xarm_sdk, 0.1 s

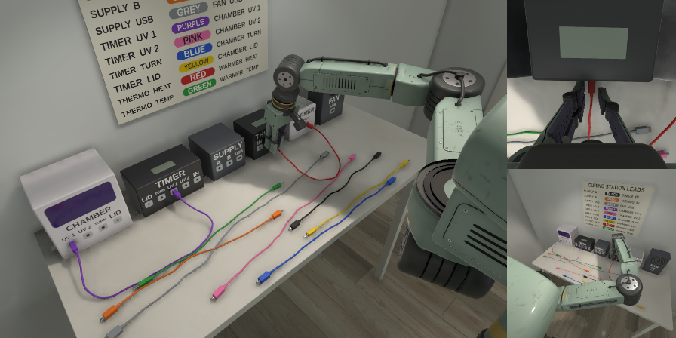R 782 -178 55, 21 0 -98, 1 -100 0, 22. Base. Camera 156 394 647, 61 -48 -63, -63 -77 -3
arm.set_servo_cartesian([781.7, -177.9, 55.1, 179.9, -12.2, 0.9])
arm.set_gripper_position(156)
base.move(0.0, 0.0, 0.0)

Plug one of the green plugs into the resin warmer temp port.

arm.set_servo_cartesian([780.7, -178.1, 65.1, 179.9, -12.1, 0.9])
